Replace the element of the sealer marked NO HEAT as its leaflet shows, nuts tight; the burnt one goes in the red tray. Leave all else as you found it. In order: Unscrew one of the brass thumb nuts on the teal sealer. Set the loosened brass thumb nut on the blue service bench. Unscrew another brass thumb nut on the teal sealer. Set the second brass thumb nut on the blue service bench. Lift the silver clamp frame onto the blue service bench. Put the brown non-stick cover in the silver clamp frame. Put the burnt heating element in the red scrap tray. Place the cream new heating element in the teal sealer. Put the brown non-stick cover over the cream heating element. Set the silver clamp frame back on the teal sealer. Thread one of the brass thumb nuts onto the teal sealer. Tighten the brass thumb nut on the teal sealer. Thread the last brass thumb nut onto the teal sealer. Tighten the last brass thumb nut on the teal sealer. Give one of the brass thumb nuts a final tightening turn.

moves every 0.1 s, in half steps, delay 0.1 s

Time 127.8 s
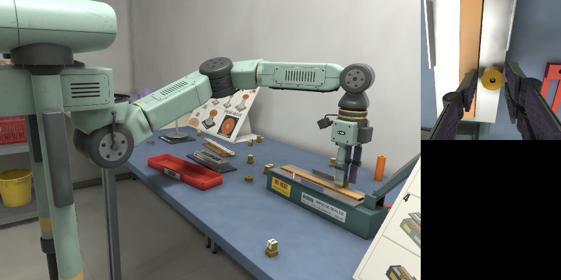C516 R586577439500600500577500564033e506520482

R500500500500548500500
R500500500500592500500
R500500500500610500500
R499500502500614500500
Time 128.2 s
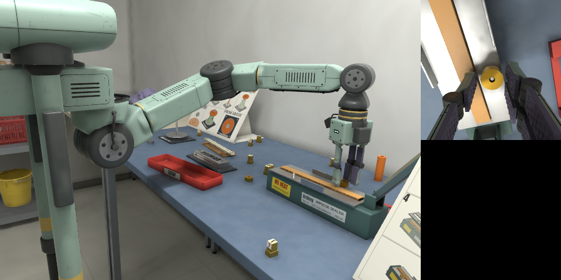C516 R586577439500600500599500512033e507523483

R500500500501616498500
R500500500501616498500
R500500500500614500500
R500500500502616501500
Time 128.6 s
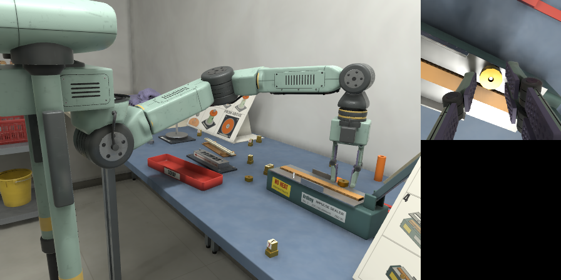C516 R586577439500600499572499431033e508527484

R500500500503614499500
R500500500500614500500
R500500500500614500500
R500502500500614500500
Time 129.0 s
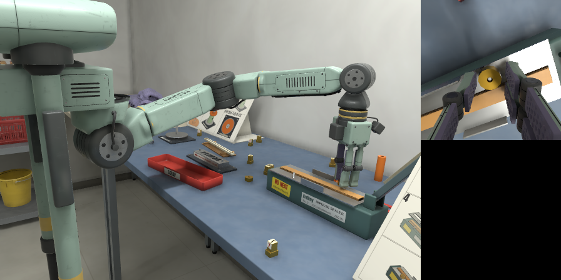C516 R586577440500600500494500400033e508530484

R500500500500614500500
R500500500500614500500
R500500500500616500500
R500500500500618500500
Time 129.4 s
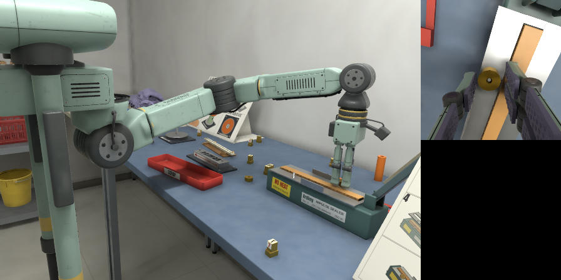C516 R586577440500600500420500440033e509533485

R500500500500614500500
R500500500501614498500
R500500500501618498500
R500500500500614500500
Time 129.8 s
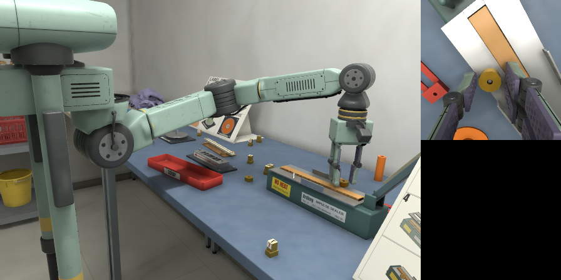C516 R586577440501600500402501522033e510535485

R501500498500616500500e502492497
R501500498500614500500
R500500500500614500500
R499502502500614500500
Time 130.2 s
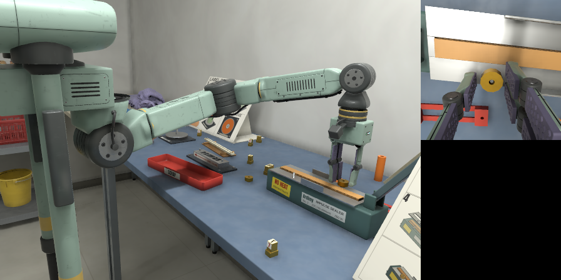C516 R586577439500600500455501589033e510535485

R500500500500614500500
R500500500501606498483
R500500500501570498500
R500500500500526500500
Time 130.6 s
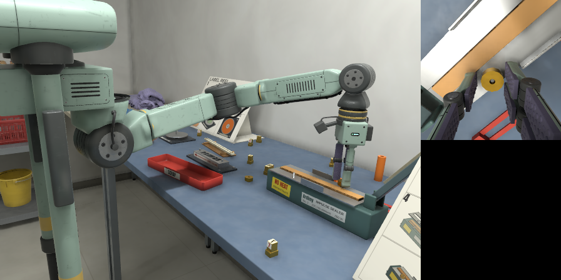C516 R586577440501600500524500597027e510537485

R501500498500506500500
R499500497500494500500
R499500497500454500500
R499500497500408500500
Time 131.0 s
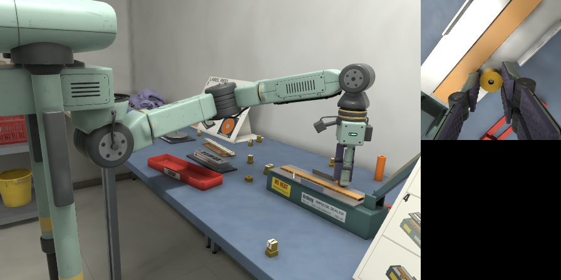C516 R586577440501600500513500599024e510536485

R499500497499388502500
R501500498499384502500
R499500497500382500490
R498500499500382500500
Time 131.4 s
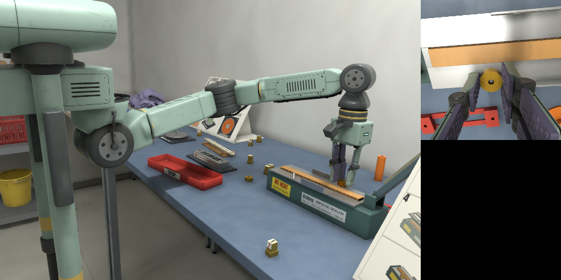C516 R586577440500600500434500575024e510534485

R498500499500382500500
R498500499498384499500
R498500499498382499500
R498500499497384501500
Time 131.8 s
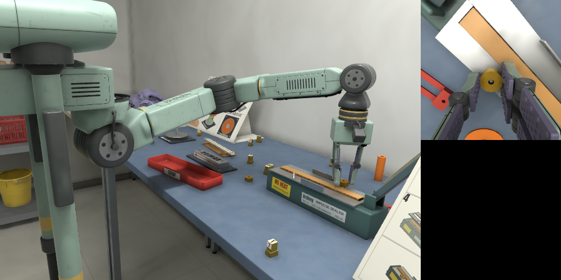C516 R586577440501600500400501496024e509531484

R498500499499386502500
R498500499499382502500
R497500498499384502500
R497500498499386502500
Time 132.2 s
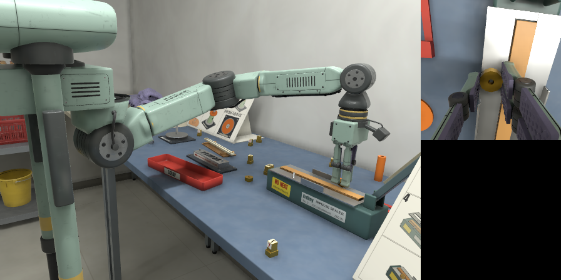C516 R586577440501600500439500420024e508528484

R497500498499386502500
R497500498497386501500
R497500498497384501500
R497500498497384501500
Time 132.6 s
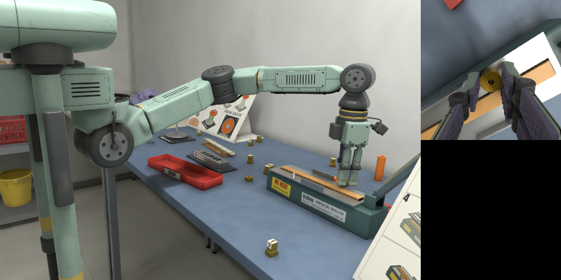C516 R586577440501600500521500402024e507524483

R498500496497384501500
R498500496497384501500e500500500
R498500496497382501500
R498500496497384501500e497494501
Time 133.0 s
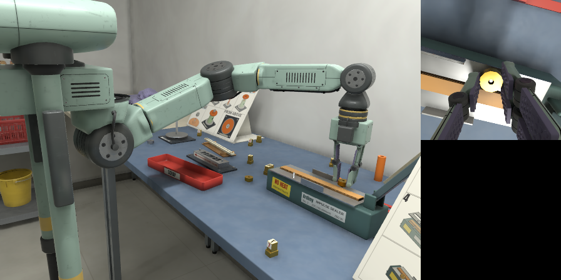C516 R586577440500600500593500463024e506522483

R498500496498384499500e501504503
R498500496498382499500e503506502
R498500496498382499500
R499500494498392499500
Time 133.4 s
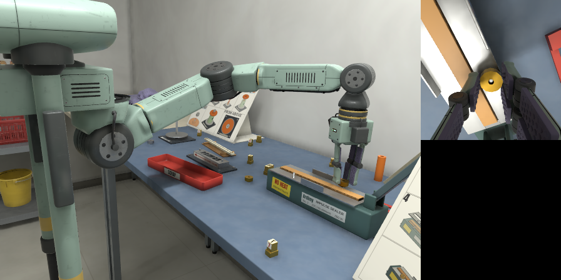C516 R586577440500600500592500538024e506522483

R499500497498432499500
R499500497500476500500
hold
hold
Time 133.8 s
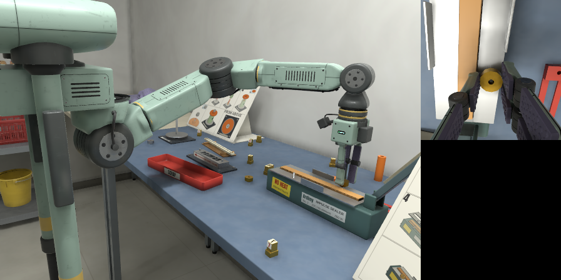C516 R586577440500600500577500564024e506520482

R499500497498500499510
R499500497498500499509
hold
hold
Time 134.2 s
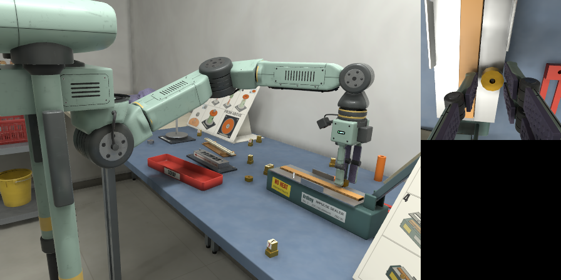C516 R586577439501600500576500564033e506520482

R500500500500508500500
R500500500502550501500
R500500500502592501500
R500500500500612500500
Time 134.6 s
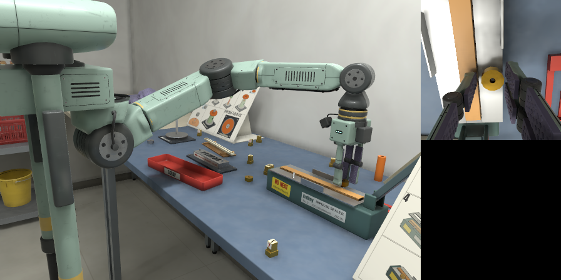C516 R586577439500600500597500523033e506522483

R500500500500614500500
R502500501500616500500
R500500500500614500500
R500500500500616500500
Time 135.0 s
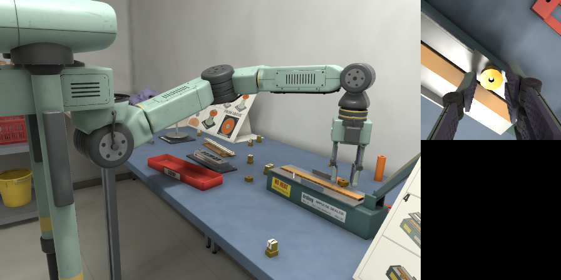C516 R586577439500600499586500449033e507526484

R500500500501614498500
R500500500501614498500
R500500500500616500500
R500500500500616500500
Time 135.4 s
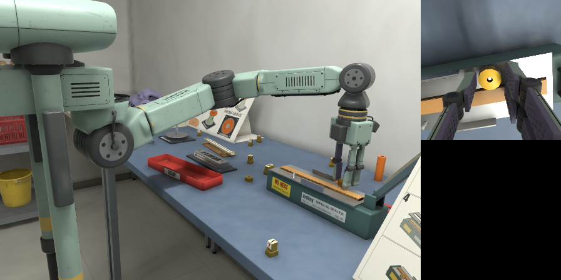C516 R586577440500600500517500401033e508529484

R500500500500616500500
R500500500501616498500
R500500500501616498500
R500500500502614501500
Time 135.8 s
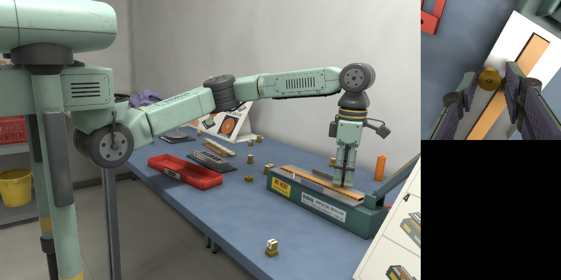C516 R586576439501600500435500424033e509532485

R500502500502612501500
R500502500500614500500
R500500500500618500500
R500500500500618500500
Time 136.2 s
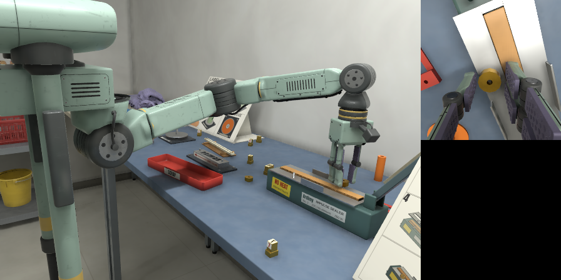C516 R586577440500600500401500511033e510534485

R501500498500614500500e500502500
R500500500500616500500e497492501
R500500500500616500500
R500500500500616500500
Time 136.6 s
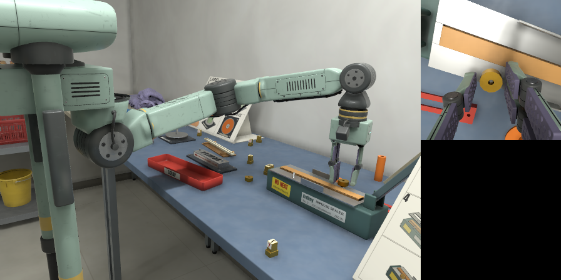C516 R586577440500600500436500577033e510534485

R500500500500614500500
R500500500501614498500
R500500500501606498483
R500500500500568500500
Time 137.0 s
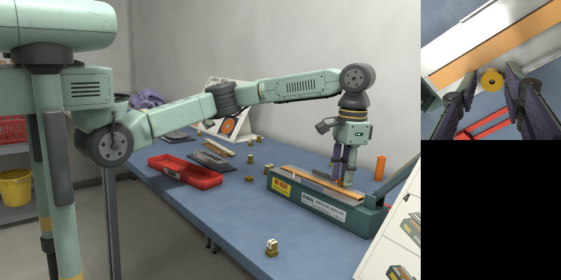C516 R586577440501600500516500599033e510536485

R500500500500526500500
hold
R499500497500494500500
R499500497499454502500
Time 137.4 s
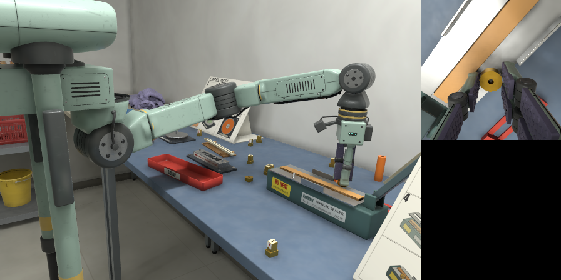C516 R586577440501600500525500597025e510536485

R499500497499408502500
R499500497500386500500
R499500497500384500500
R499500497499380502500
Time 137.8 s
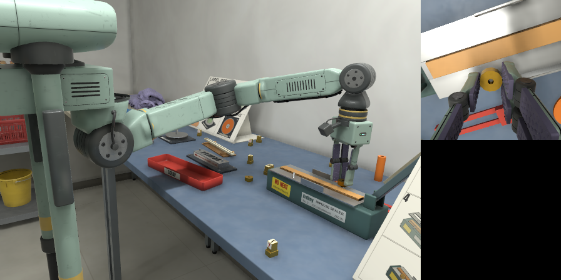C516 R586577440500600500442500581024e510534485

R499500497498382499500
R499500497498384499500
R498500499497384501500
R498500499497384501500
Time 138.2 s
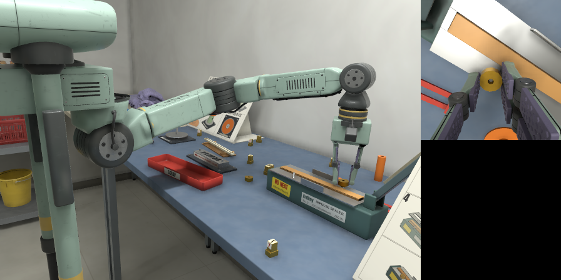C516 R586577440500600500402500518024e509532485

R498500499500384500500
R498500499500380500500
R498500499499382502500
R498500499497382501500
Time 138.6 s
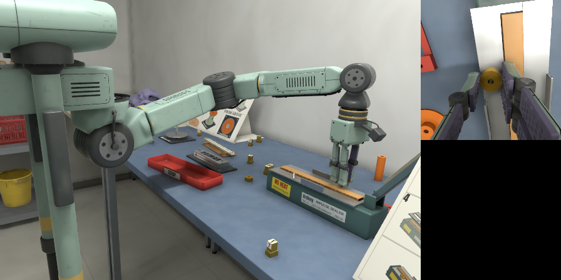C516 R586577440500600500423500436024e508529484

R497500498498384499500
R497500498500382500500
R497500498499382502500
R497500498499384502500
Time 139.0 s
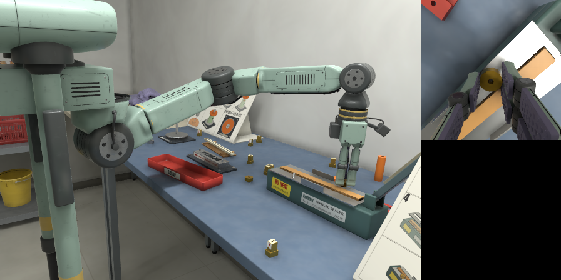C516 R586577440501600500499500400024e507525484

R497500498499382502500
R497500498499384502500
R497500498497384501500e497496501
R498500496497382501500e501508503
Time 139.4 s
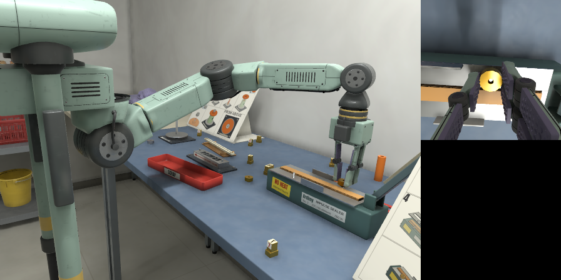C516 R586577440501600500583500444024e506522483

R498500496497382501500
R498500496497384501500e502504501
R498500496499384502500e501506503
R498500496497384501500
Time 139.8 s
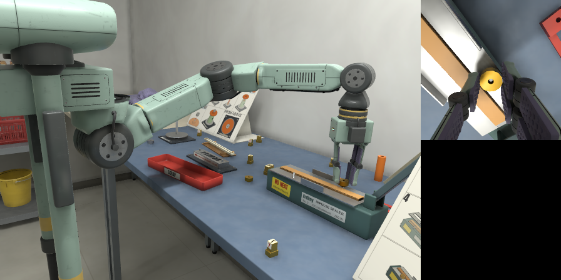C516 R586577440500600500596500528024e507523483

R498500496498392499500
R499500497500434500500
R499500497499474502500
hold
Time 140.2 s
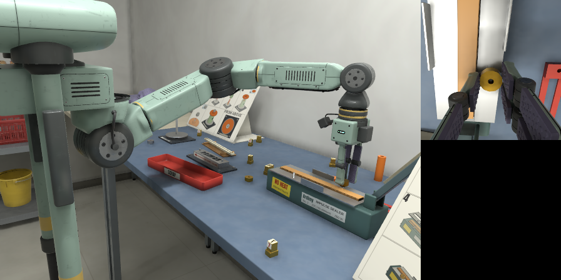C516 R586576440500600500577500564024e506520482

hold
R498500496500500500510
R498500496500500500509
hold
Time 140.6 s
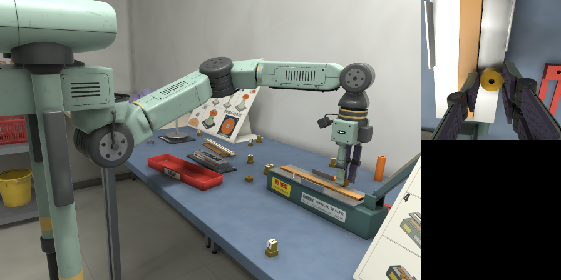C516 R586576439501600500577499564032e506520482

hold
R502500501499508502500
R502500501500546500500
R500500500500588500500
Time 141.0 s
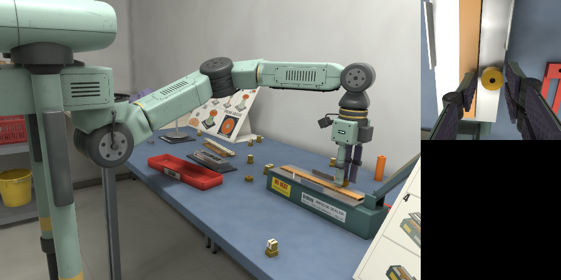C516 R586576439500600500585500553034e506521482

R499500502500608500500
R499500502500610500500
R500500500500612500500
R500500500500610500500
